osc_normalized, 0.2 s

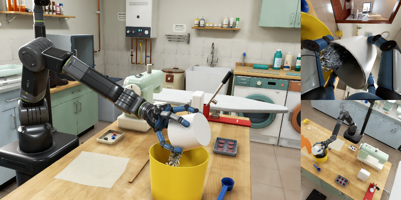R 740 -124 227, 94 -27 -20, -6 -72 70, 114, tips 0 -66 147, 63 0 147, -1 64 146, -61 2 146. Camera 869 -849 529, -32 91 -27, 94 34 3

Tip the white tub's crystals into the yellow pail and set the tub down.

[-0.045, 0.014, 0.011, -0.052, -0.172, 0.009, -0.32, 0.000, 0.000, 0.000, 0.000, 0.000, 0.000, 0.000, 0.000, 0.000, 0.000, 0.000, 0.000]
